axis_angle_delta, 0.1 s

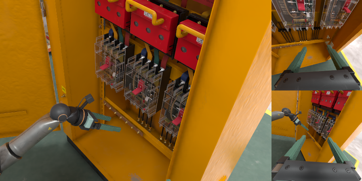R 414 -156 911, 63 76 -17, 78 -59 21, 80. L 566 184 764, 79 -29 -54, -21 -96 21, 74. Camera 105 -352 1537, 56 52 -64, 72 -69 8

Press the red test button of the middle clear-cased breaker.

right position: 0.0 0.0 0.0
left position: -0.1 0.0 0.0; rotation: 0.06 0.80 -0.59 0.1; gripper: 8.0
